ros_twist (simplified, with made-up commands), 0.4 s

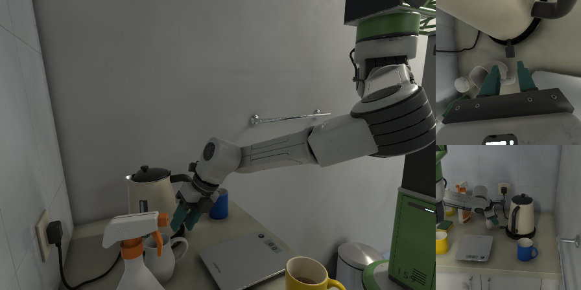R 895 -141 106, 41 -28 -87, -90 -25 -34, 36. Camera 1043 423 444, -41 -89 -21, -90 43 -4

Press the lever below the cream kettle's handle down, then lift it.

twist: {linear: {x: -0.078, y: 0.076, z: 0.144}, angular: {x: 0.00, y: 0.01, z: 0.00}}
gripper: {position: 0.076}
